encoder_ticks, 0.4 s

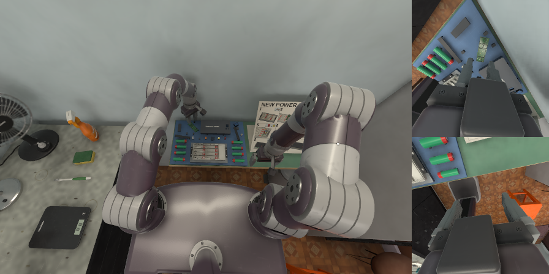R joints 16 0 63 107 -3 11 -14, 292 -256 1012, -1 -1 -100, 0 -100 1, 94. L joints -10 62 12 64 0 42 52, 562 99 979, -1 0 -100, 67 -75 -1, 35. Torso joints 872. Base. Camera 10 2 1731, 50 1 -87, 3 -100 0
2229,2042,2766,3262,2019,2171,1893,94,1931,2753,2182,2778,2046,2531,2642,35,872,0,0,2048

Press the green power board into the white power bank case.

2220,2062,2782,3250,2048,2145,1871,94,1931,2840,2187,2720,2045,2490,2643,35,872,0,0,2048
